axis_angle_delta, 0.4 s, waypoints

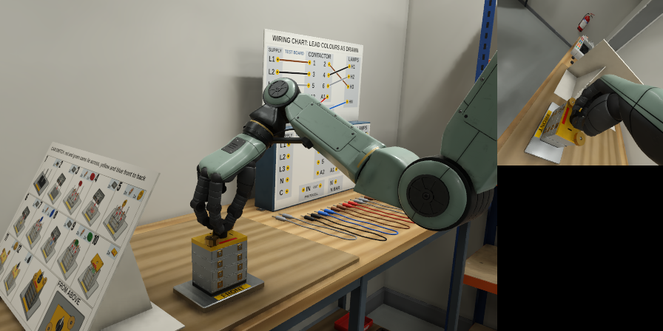R 528 287 154, 10 9 -99, -26 96 6, 10, tips 19 43 148, 31 70 150, 8 74 150, -13 52 67. Base. Camera -158 516 399, 91 -37 -19, -37 -93 2

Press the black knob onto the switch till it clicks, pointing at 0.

position: 0.0 -0.1 -1.3; rotation: -0.76 0.63 -0.16 0.2; gripper: 0.0; thumb: 0.3 1.7 -0.6; index: -0.2 -0.9 -0.3; middle: 0.0 -1.2 -0.6; ring: 0.0 0.0 0.0
base: 0.0 0.0 0.0
